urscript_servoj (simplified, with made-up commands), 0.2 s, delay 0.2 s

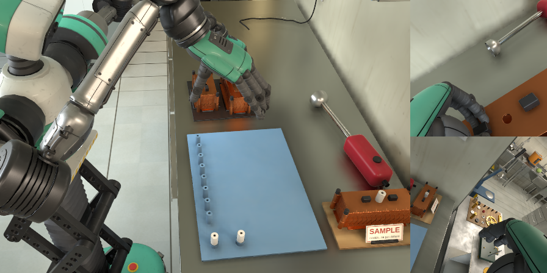R joints 123 34 -73 83 -96 103 -132, 479 -130 578, 0 0 -100, 100 0 0, 96, tips 15 -12 123, 21 106 124, 4 106 125, -13 107 122, -28 104 102. L joints 60 94 -77 75 108 -34 -5, 430 649 148, 7 -11 -99, -94 -34 -3, 8, tips 15 -36 124, 24 -59 125, 7 -59 125, -10 -43 56, -22 -42 51. Torso joints 385. Base. Camera 533 -667 990, -12 72 -68, 98 18 1
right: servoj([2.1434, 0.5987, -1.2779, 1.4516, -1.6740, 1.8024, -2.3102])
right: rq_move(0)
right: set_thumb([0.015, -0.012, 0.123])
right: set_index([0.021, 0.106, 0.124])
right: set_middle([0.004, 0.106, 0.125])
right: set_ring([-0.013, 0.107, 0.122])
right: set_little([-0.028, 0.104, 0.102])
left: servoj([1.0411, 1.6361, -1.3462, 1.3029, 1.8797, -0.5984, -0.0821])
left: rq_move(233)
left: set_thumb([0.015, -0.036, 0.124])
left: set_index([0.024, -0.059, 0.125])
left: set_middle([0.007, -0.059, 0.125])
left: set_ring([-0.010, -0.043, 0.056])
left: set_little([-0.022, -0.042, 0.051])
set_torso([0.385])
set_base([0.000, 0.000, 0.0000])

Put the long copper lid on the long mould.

right: servoj([2.1435, 0.6011, -1.2774, 1.4539, -1.6735, 1.8030, -2.3104])
left: servoj([1.0162, 1.5876, -1.3880, 1.1238, 2.1479, -0.5947, -0.3818])
left: rq_move(255)
left: set_thumb([0.017, -0.058, 0.115])
left: set_index([0.022, -0.047, 0.120])
left: set_middle([0.005, -0.047, 0.119])
left: set_ring([-0.010, -0.044, 0.055])
left: set_little([-0.021, -0.041, 0.052])
set_base([0.000, 0.000, -0.0002])
